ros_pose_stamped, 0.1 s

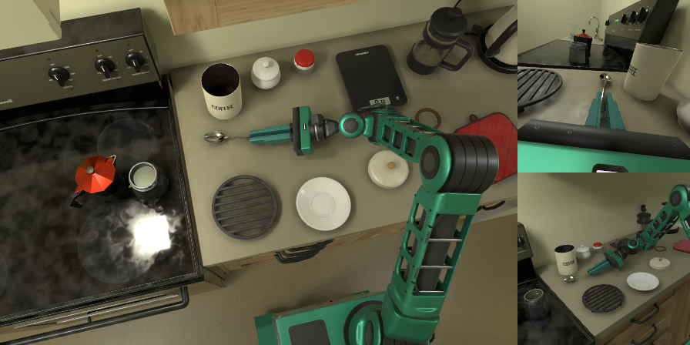R 853 150 16, 21 93 -31, 98 -22 -1, 10. Camera 415 236 1023, 31 -7 -95, -22 -98 0
pose: {position: {x: 0.8525, y: 0.1504, z: 0.0163}, orientation: {x: -0.632, y: -0.503, z: -0.459, w: 0.370}}
gripper: {position: 0.0102}

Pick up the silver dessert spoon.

pose: {position: {x: 0.8507, y: 0.1496, z: 0.0540}, orientation: {x: -0.643, y: -0.495, z: -0.460, w: 0.359}}
gripper: {position: 0.0000}
